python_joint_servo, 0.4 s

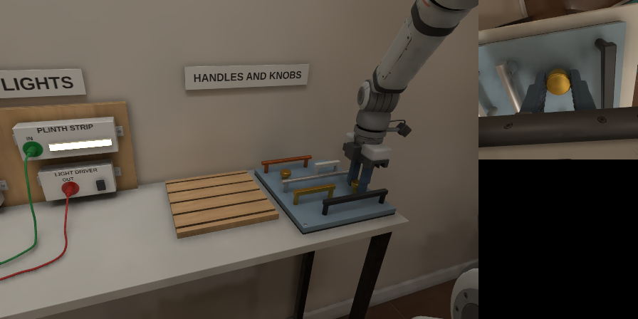R joints 41 25 114 0 41 -109, 420 -314 43, 0 0 -100, -93 38 0, 28. Torso joints 464. Camera 96 317 412, 71 -55 -43, -60 -80 3
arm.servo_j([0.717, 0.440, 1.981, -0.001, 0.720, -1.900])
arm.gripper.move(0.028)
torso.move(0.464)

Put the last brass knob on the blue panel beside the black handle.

arm.servo_j([0.716, 0.441, 1.980, -0.002, 0.721, -0.901])
arm.gripper.move(0.021)
